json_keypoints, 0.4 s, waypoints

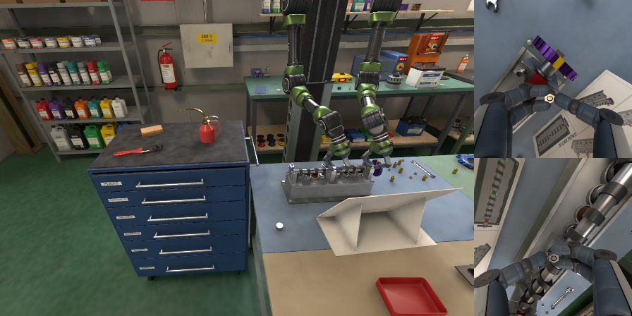R 536 -81 156, 0 0 -100, -79 -61 0, 8, tips 0 -17 129, 12 6 131, -12 10 132. L 539 107 157, 0 0 -100, 80 61 0, 4, tips 0 10 130, 12 -13 130, -12 -10 130. Base. Camera 1364 -581 802, -83 4 -56, 6 100 -2
{"right": {"points": [536.5, -81.6, 275.9, 547.1, -72.8, 155.9, 524.7, -90.0, 156.0], "thumb": [0.0, -17.4, 129.4], "index": [11.5, 6.0, 131.1], "middle": [-11.5, 9.8, 131.6]}, "left": {"points": [539.1, 106.6, 277.2, 548.7, 114.2, 157.2, 529.6, 99.7, 157.2], "thumb": [0.0, 9.7, 129.7], "index": [11.5, -13.0, 130.2], "middle": [-11.5, -9.6, 130.4]}, "base": [0.0, 0.0, 0.000]}

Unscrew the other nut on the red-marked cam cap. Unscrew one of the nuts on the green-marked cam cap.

{"right": {"points": [538.4, -78.6, 277.1, 541.4, -69.5, 157.0, 534.0, -88.1, 157.1], "thumb": [0.0, -6.9, 123.6], "index": [11.5, 0.6, 126.5], "middle": [-11.5, 4.6, 127.1]}, "left": {"points": [538.8, 109.1, 277.2, 542.2, 118.2, 157.1, 534.7, 99.7, 157.2], "thumb": [0.0, 2.6, 125.6], "index": [11.5, -8.5, 128.0], "middle": [-11.5, -4.8, 127.8]}, "base": [0.1, 0.0, 0.001]}
